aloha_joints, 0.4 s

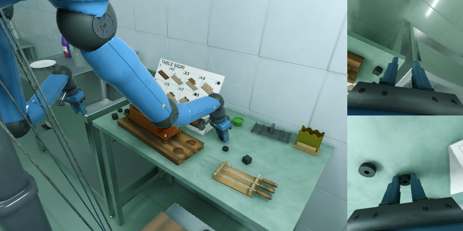R joints 6 29 52 -7 -62 19, 662 -301 19, 31 -14 -94, 40 92 0, 26. L joints 25 -17 124 3 -93 -12, 356 331 98, 24 6 -97, -22 98 0, 33. Torso joints 830. Base. Camera -246 -651 704, 70 49 -51, 57 -82 0
[0.433, -0.293, 2.163, 0.049, -1.625, -0.207, 0.35, 0.108, 0.503, 0.914, -0.116, -1.085, 0.335, 0.28, 0.830, 0.000, 0.000, 0.000]

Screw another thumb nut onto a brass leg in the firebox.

[0.436, -0.295, 2.165, 0.050, -1.625, -0.210, 0.35, 0.091, 0.397, 1.179, -0.080, -1.234, 0.233, 0.16, 0.830, 0.000, 0.000, 0.000]
